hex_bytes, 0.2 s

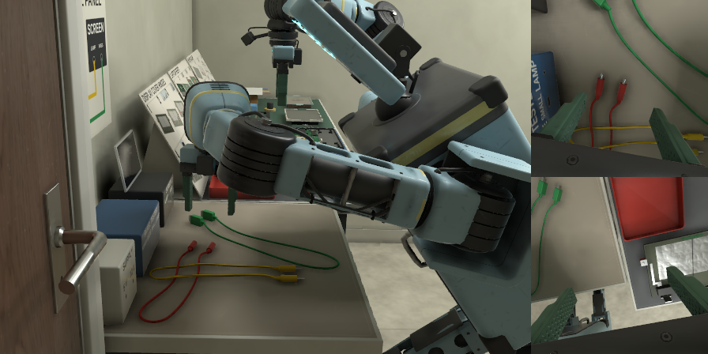R 43 221 1378, 0 100 0, -1 0 100, 110. L -102 398 1088, -2 100 -1, 99 1 -17, 77. Base. Camera 1289, 1 29 96, 100 -2 0

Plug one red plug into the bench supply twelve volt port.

8008008008008008000007EE78A8258458008006A6800800800
